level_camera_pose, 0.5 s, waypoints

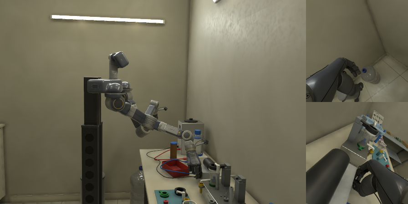R 274 572 1400, 14 99 0, 5 0 -100, 9, tips 12 33 124, 24 55 125, 5 58 125, -10 43 56, -22 42 51. L 28 447 2214, 0 100 -1, 2 -1 -100, 24, tips 15 -27 125, 24 -66 125, 6 -66 125, -10 -40 66, -21 -39 59. Base. Camera 622, 0 10 99, 100 -2 0
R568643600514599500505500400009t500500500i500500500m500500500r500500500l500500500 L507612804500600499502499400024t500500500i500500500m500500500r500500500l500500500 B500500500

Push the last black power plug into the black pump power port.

R568643600515599501506500400021t501493500i500508500m501508500r500499502l500499501 Lr500499500 B500500501
